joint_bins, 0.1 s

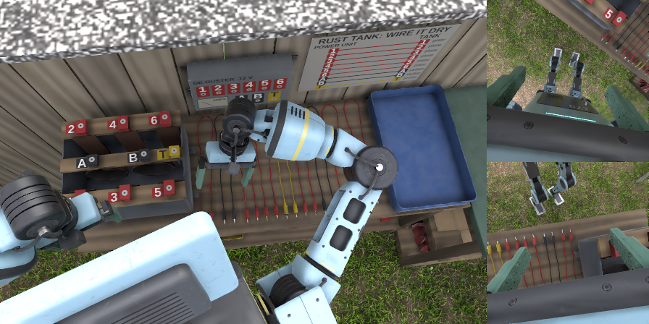R joints 138 60 -100 110 -46 90 66, 389 -231 1100, -31 40 -86, 31 90 30, 110. L joints 153 18 -76 86 -50 115 -97, 360 60 1316, 0 0 -100, 0 -100 0, 110. Torso joints 431. Base. Camera 123 -150 2075, 28 -15 -95, -45 -89 1

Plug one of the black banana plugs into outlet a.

131 126 123 126 122 133 131 255 128 128 128 128 128 128 128 255 128 128 128 128
